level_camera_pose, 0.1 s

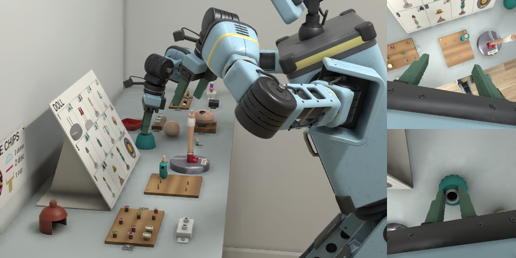R -135 597 1946, -20 98 -3, -14 0 99, 25. L 0 384 1538, -34 91 26, 59 -1 81, 80. Base. Camera 657, 1 29 96, 100 -4 0
R466649736480598497486500599025 L500596635466591526559499581080 B500500500

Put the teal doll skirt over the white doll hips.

R466646736480598497486500599000
